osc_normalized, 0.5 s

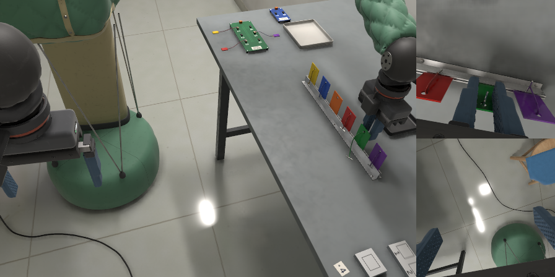R 872 132 259, 0 0 -100, 0 -100 0, 110. L 686 790 66, 0 0 -100, 99 11 0, 18. Camera 1208 295 695, -66 12 -74, 17 99 2

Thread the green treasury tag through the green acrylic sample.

[0.002, -0.002, -0.002, 0.000, 0.000, -0.001, -1.00, 0.003, 0.003, 0.000, 0.000, 0.000, -0.001, 1.00]
